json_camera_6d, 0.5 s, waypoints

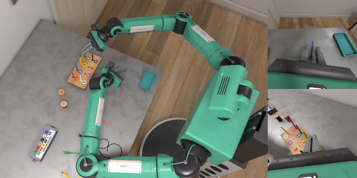R -255 -192 1555, -77 55 31, -47 -83 30, 4. L -65 -90 1580, 47 -33 82, 76 62 -19, 21. Camera 1457, 8 -38 -92
{"right": {"position": [-0.255, -0.192, 1.555], "rotation": [-0.419, -0.085, -0.904, -0.473, -0.829, 0.297], "gripper": 0.004}, "left": {"position": [-0.065, -0.090, 1.580], "rotation": [0.446, -0.710, -0.544, 0.761, 0.621, -0.186], "gripper": 0.021}}

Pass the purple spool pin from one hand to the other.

{"right": {"position": [-0.255, -0.189, 1.561], "rotation": [-0.419, -0.085, -0.904, -0.473, -0.830, 0.297], "gripper": 0.000}, "left": {"position": [-0.065, -0.086, 1.593], "rotation": [0.446, -0.711, -0.544, 0.761, 0.621, -0.187], "gripper": 0.013}}
